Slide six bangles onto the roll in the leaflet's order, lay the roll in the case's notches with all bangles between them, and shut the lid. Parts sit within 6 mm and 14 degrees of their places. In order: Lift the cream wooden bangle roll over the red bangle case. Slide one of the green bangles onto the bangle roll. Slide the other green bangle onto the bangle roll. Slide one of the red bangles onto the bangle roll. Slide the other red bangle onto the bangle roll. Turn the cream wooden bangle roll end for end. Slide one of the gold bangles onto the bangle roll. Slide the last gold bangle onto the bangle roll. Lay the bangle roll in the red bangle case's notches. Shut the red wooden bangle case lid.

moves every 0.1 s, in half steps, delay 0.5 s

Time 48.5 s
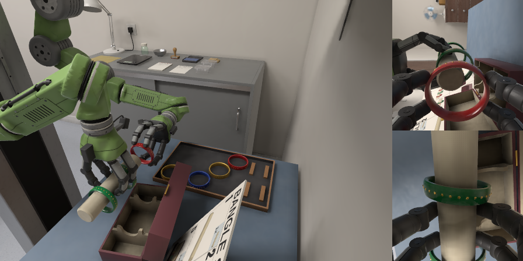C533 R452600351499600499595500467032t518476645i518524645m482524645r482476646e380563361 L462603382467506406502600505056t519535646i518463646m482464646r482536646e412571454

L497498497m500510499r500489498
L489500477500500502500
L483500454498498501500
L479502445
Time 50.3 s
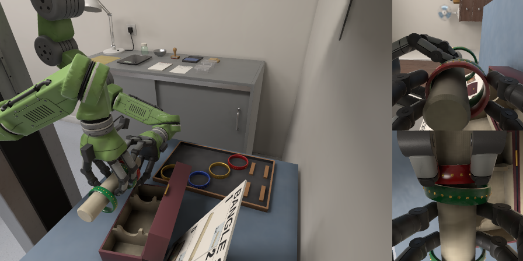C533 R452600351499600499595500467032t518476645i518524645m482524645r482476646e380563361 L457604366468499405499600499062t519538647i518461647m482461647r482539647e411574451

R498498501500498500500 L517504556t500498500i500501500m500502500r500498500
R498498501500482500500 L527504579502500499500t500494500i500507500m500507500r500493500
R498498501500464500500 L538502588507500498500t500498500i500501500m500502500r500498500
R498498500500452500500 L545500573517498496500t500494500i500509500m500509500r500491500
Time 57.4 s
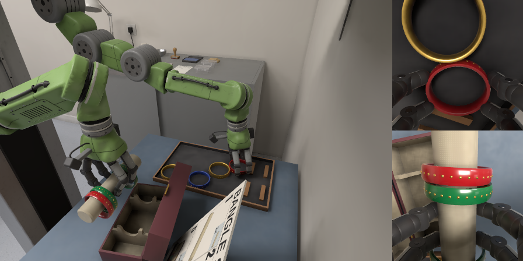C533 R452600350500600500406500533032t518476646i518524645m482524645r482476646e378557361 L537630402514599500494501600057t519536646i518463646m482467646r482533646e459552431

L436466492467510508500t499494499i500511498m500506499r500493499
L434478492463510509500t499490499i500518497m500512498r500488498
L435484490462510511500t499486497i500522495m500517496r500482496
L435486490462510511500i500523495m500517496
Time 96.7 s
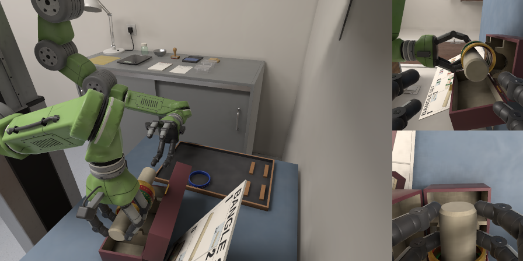C533 R461611328498600494402499518032t519476645i518525645m482525645r482476646e391565354 L474602388481499402500600499093t518555647i518446647m482446647r482554647e413578455

R498516500
R498516501t500523491i500467486m500466485r500533485
Rt500508498i500488497m500488497r500512497
Rt500499500i500500501m500501500r500499500
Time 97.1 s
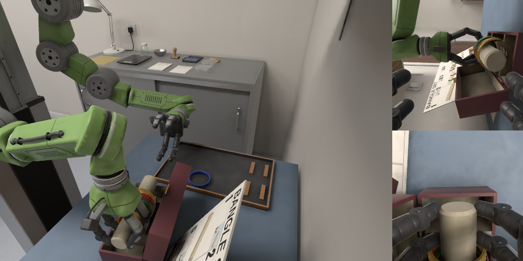C533 R461617328498600494402500518032t519476645i518525645m482525645r482476646e390568355 L477600392481498402500600498100t518558647i518442647m482442647r482558647e416577456

Rt500499500i500501500m500501500
Rt500499500i500502500m500501500r500499500
Rt500499500i500503500m500502500r500499500
Rt500495500i500506500m500505500r500495500
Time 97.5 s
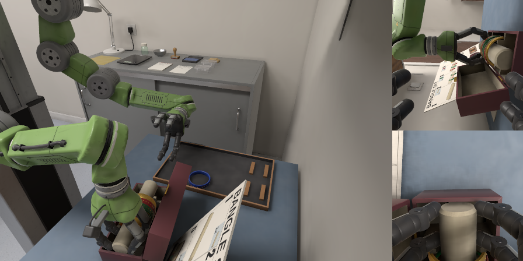C533 R461620327499600494402500518033t519476646i518525646m482525646r482476646e389570355 L477600392481498402500600498100t518558647i518442647m482442647r482558647e416577456

Rt500493500i500507501m500506500r500493500
Rt500493500i500507501m500507500r500492500
Rt500496501i500506501m500504500r500494500
R498496500t500499500i500502500m500501500r500499500
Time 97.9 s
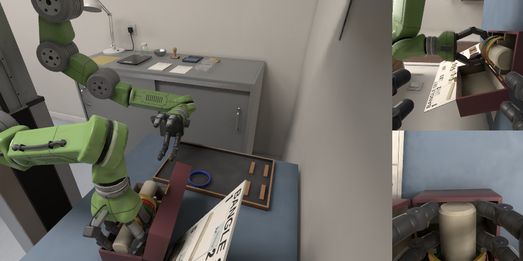C533 R461620327499600494402500518037t519473646i518527646m482527646r482473646e389570355 L477600392481498402500600498100t518558647i518442647m482442647r482558647e416577456

R498474500t500501500i500499500
R498450500i500497500m500498500r500503500
R498436500t500508499i500487498m500488498r500512498
R500432502t500511498i500483497m500483497r500516497
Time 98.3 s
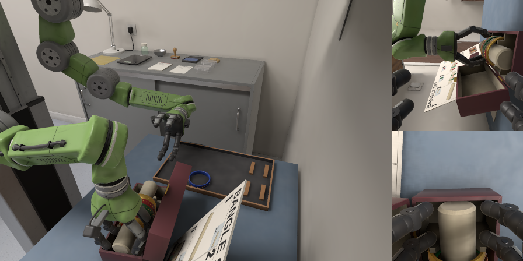C533 R461620328499600494402500518050t519466646i518533646m482533646r482467646e389570355 L477600393481498402500600498100t518558647i518442647m482442647r482558647e416577456

R507428512t500505499i500492498m500492498r500508498
R518424525t500491501i500510501m500510501r500490501
R532428545502500500500t500482502i500522503m500522503r500479503
R544438563504500499500t500484501i500521502m500520502r500480502
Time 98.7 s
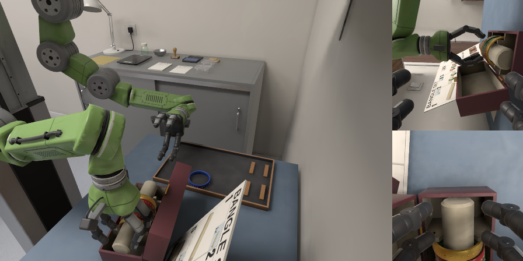C533 R461612327499600494402500518046t519468646i518531646m482531646r482469646e390566354 L477600393481498402500600498100t518558647i518442647m482442647r482558647e416577456

R553454575504500499500
R558470581504500499500
R565490578504500499500
R568506567506500500500m500501500
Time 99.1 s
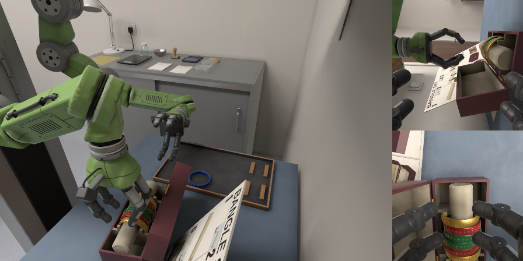C533 R464598331499600494402500518042t519469646i518527645m482527645r482472645e392560355 L477600392481498402500600498100t518558647i518442647m482442647r482558647e416577456

R563510537
R549508508503500497500
R528502497
R507500496
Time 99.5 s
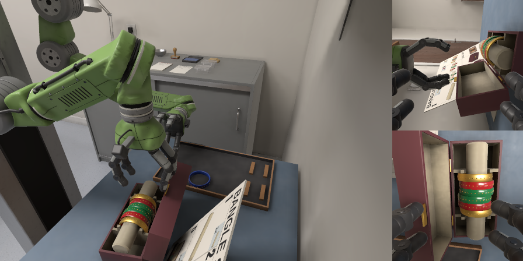C533 R476590347499600497402500518071t519457646i518544647m482543646r482457647e402552358 L477600393481498402500600498100t518558647i518442647m482442647r482558647e416577456

hold
hold
hold
hold
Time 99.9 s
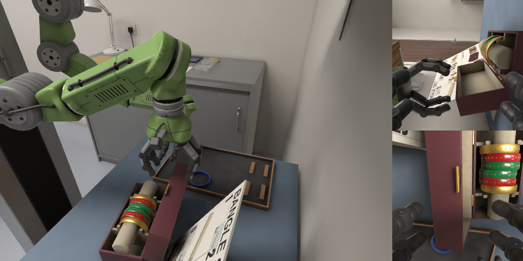C533 R489592354499600499402499518071t519456646i518544647m482543646r482456647e415551360 L478600393481498402499600498100t518558647i518442647m482442647r482558647e416577456

R499500498
R499500498 L499500498
hold
hold
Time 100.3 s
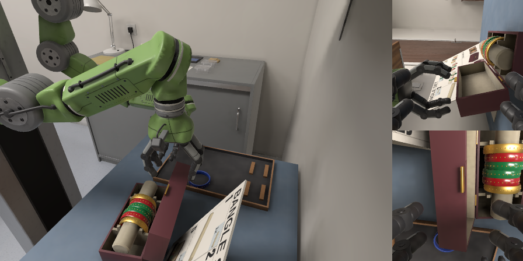C533 R488592354500600499402500518071t519456646i518544647m482543646r482456647e415551360 L477600393481498402500600498100t518558647i518442647m482442647r482558647e416577456

hold
R496522499
R496546499
R494558500
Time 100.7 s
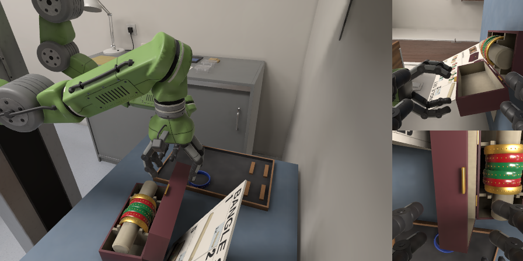C533 R489592353500600499402500518071t519456646i518544647m482543646r482456647e415551360 L478600392481498402500600498100t518558647i518442647m482442647r482558647e416577456

R489550501500500498500
R470522505500500492500
R450494508498500485500
R444482510496500476500
R444488510493500469500
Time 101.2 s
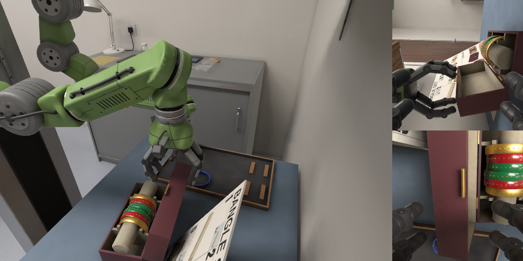C533 R488597353500600499402500518071t519456646i518544647m482543646r482456647e414555360 L478600392481498402500600498100t518558647i518442647m482442647r482558647e416577456

R449496508492500465500t500500501
R455502507493500463500
R457508508495500464500
R459512508493500463500
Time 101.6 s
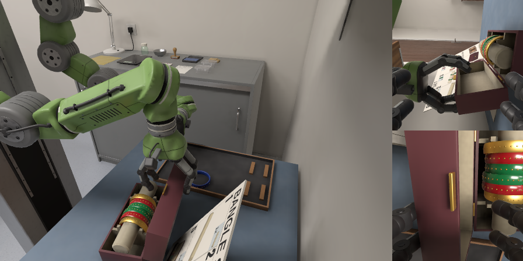C533 R482602354508600498402508518072t519456646i518544647m482543646r482456647e401565361 L478600392481498402499600498100t518558647i518442647m482442647r482558647e416577456

R459516508492500465500
R461522507494500466500
R466528506495500470500
R467534506496500476500
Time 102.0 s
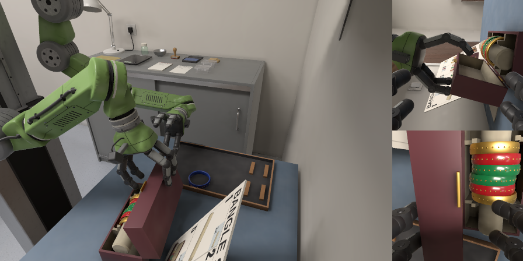C533 R474601356530595494406531517072t519456647i518544647m482543646r482456647e385574363 L477600392481498402500600498100t518558647i518442647m482442647r482558647e416577456

R472534505497500481500
R478532505498500485500
R483528504499500489500
R481522503
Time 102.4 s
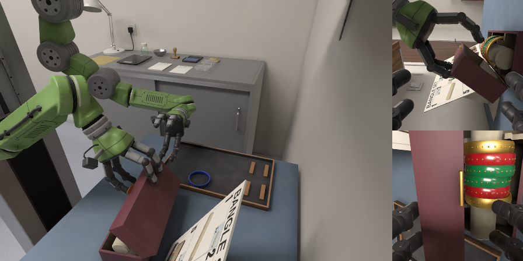C533 R465605357556582489419557515072t519456647i518544647m482543646r482456647e358584364 L477600392481498402500600498100t518558647i518442647m482442647r482558647e416577456

R474504504499500498500
R470482505500500500500t500497499i500503500m500503500r500497500
R474450504501500511500t500491499i500509500m500509500r500491500
R483420504505500522500t500486500i500514500m500514500r500486500
